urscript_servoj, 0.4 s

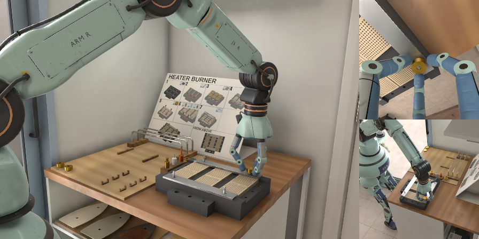R joints 21 44 76 3 53 44, 551 -222 68, 0 0 -100, 39 -92 0, 29, tips 0 -23 146, 20 11 146, -19 11 146. Torso joints 291. Base. Camera -246 -577 405, 77 59 -24, 61 -79 2
servoj([0.3747, 0.7753, 1.3277, 0.0541, 0.9301, 0.7626])
rq_move(203)
set_thumb([0.000, -0.023, 0.146])
set_index([0.020, 0.011, 0.146])
set_middle([-0.019, 0.011, 0.146])
set_torso([0.291])
set_base([0.000, 0.000, 0.0000])

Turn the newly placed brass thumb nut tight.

servoj([0.3744, 0.7729, 1.3297, 0.0531, 0.9287, -0.2074])
rq_move(202)
set_thumb([0.000, -0.022, 0.146])
set_middle([-0.020, 0.012, 0.146])
